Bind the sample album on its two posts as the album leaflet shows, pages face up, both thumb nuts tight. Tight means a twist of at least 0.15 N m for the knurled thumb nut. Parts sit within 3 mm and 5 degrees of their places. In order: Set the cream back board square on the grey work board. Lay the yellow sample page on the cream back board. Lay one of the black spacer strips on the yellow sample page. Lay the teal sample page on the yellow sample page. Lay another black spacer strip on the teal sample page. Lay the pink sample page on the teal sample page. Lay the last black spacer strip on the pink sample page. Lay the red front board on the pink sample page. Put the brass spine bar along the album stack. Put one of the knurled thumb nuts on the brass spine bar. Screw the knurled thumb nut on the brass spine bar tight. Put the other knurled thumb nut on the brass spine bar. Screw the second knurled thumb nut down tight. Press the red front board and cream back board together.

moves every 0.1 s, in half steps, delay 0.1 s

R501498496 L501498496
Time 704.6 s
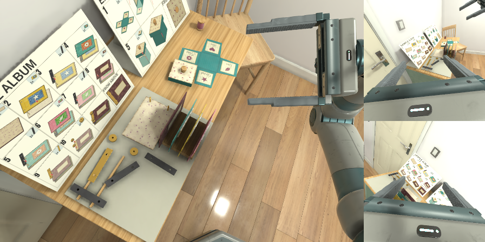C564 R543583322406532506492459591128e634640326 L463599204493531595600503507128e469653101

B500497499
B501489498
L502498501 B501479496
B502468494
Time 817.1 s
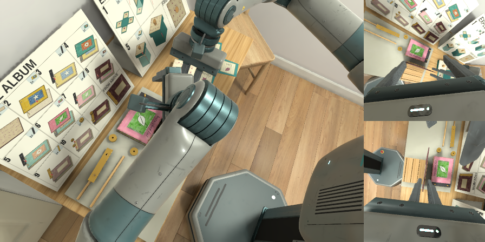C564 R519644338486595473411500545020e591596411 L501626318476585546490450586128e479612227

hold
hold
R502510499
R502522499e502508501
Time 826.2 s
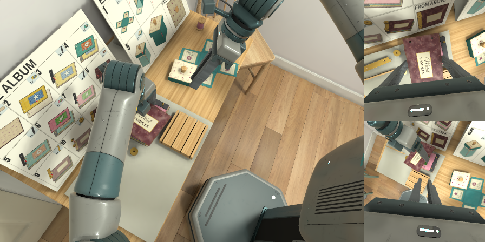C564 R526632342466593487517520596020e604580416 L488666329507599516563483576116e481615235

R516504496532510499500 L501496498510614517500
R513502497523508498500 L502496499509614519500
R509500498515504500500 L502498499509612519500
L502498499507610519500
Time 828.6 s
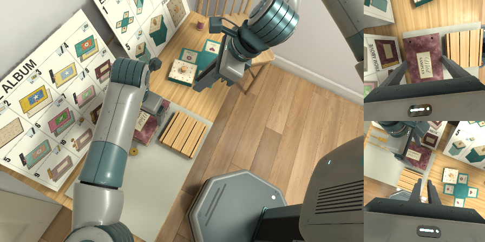C564 R529633342466594507524501597020e594571410 L491669335507599516590500457116e481613240

L501510498
L501510498
L502508499
L501508498
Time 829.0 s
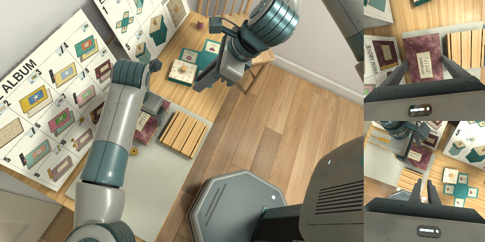C564 R529633342466594507524501597020e594571410 L491672335508598516590500456116e482614240

L501508498
hold
hold
hold
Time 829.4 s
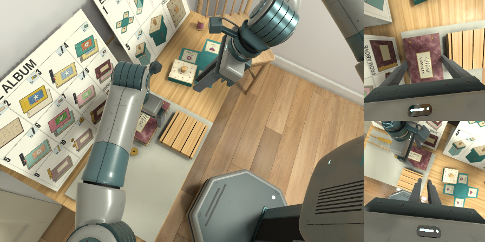C564 R529633342466594507524501597020e594571410 L491673335507599516590500456116e482615240

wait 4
L502500499
L502504499
L502506499
L501506498
hold
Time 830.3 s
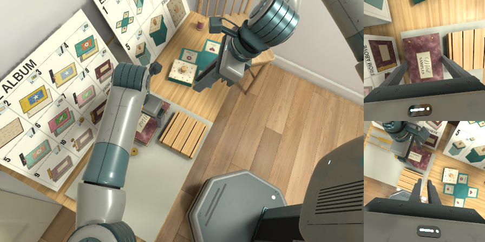C564 R529633342466594507524501597020e594571410 L491674335507599516590500456116e482616240

L501500498500500500511
hold
hold
hold
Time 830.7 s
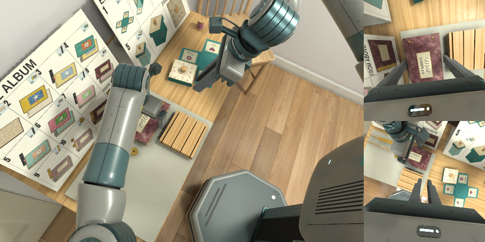C564 R529633342466594507524501597020e594571410 L491675335507599516590500456127e482616240

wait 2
R505490505 L502482499
R510480515502502501500 L501466496
R519462530502502499500 L495448488
R525450542504502499500 L484442475502498499500
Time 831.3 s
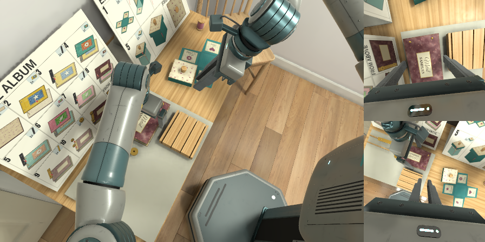C564 R529632343466594508524501597020e596570410 L491672335508598516590500456127e482615240

R528442549 L469452454
R528442549504502499500 L454470433503498497460
R522452541 L442488417504498499460
R515464527 L438500410505496497460
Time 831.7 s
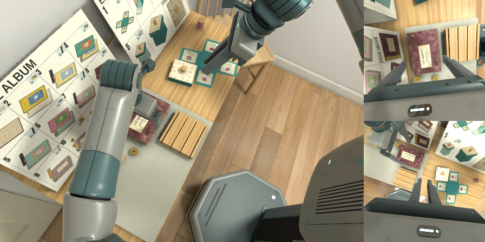C564 R534622352467594510525499597020e605566414 L486664328508598517590500457118e479611232

R509480513502500499500 L436504409504496499460
R505490505 L436504409503496497460
L436504409502498499485
L438506410502498499500
